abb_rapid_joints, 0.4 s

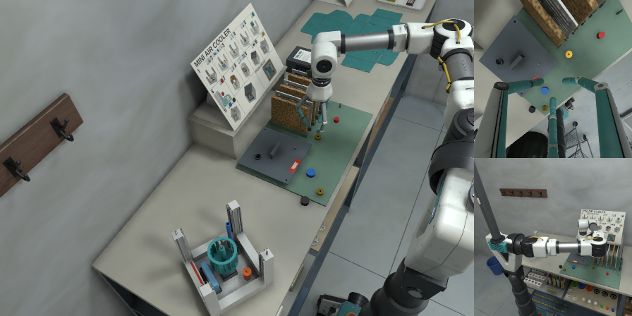R joints 88 77 -95 100 -93 82 7, 455 -411 184, 1 0 -100, -96 -27 -1, 46, tips 0 -29 200, 26 15 200, -26 15 199. Torso joints 491. Base. Camera 160 542 1217, 36 -52 -78, -87 -49 -7
MoveAbsJ [87.6,77.2,-94.8,99.6,-92.5,82.4,7.1], vmax, fine, tool0;
g_MoveTo 46.5;
Set_thumb [0.0,-29.4,199.5];
Set_index [26.0,14.7,199.6];
Set_middle [-25.7,14.8,199.4];
Set_torso [491.5];
Set_base [0.0,0.0,0.0];

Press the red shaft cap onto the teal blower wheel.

MoveAbsJ [83.9,84.5,-93.3,86.3,-90.5,80.0,12.6], vmax, fine, tool0;
g_MoveTo 46.7;
Set_thumb [0.0,-29.5,199.5];
Set_index [26.1,14.7,199.5];
Set_middle [-25.9,14.8,199.4];
Set_base [0.0,0.1,0.0];
